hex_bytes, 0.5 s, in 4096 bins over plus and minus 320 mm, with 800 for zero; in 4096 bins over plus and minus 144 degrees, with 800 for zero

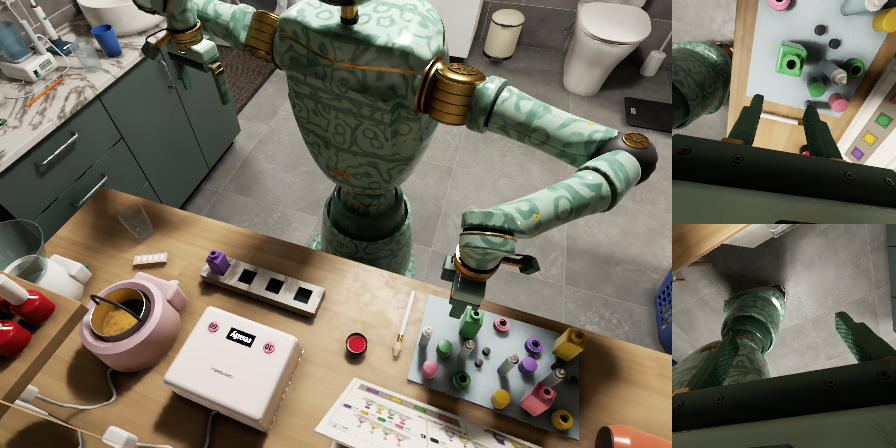R -325 521 809, 0 100 0, -84 0 54, 110. L 202 679 342, -1 100 0, -32 -1 -95, 46. Base. Camera 805, -3 79 61, 100 4 0

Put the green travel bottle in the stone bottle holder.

8008008008008008000008D97F180E7FF8037FD951800800800
